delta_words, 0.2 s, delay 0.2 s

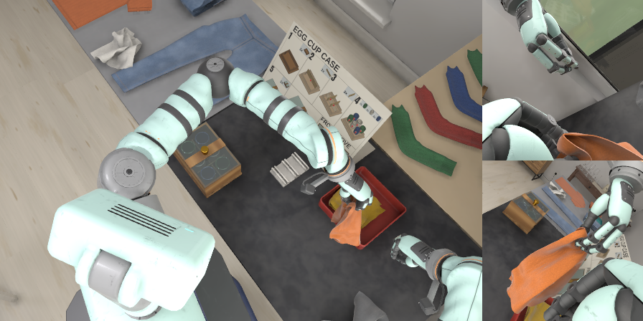R 342 910 203, -2 100 3, -47 -3 88, 0, tips 12 37 104, 18 43 106, 4 43 105. L 251 907 326, 4 100 -2, -90 4 43, 0, tips 13 -37 102, 18 -49 105, 4 -50 105. Base. Camera 1228, 0 90 43, 100 0 0

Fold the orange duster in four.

R up 1 near 1 tipaway 0t501503499i499497499m500499500 L up 1 near 1 tipaway 0 close 1t501489496i499508497m500504499 B500503505
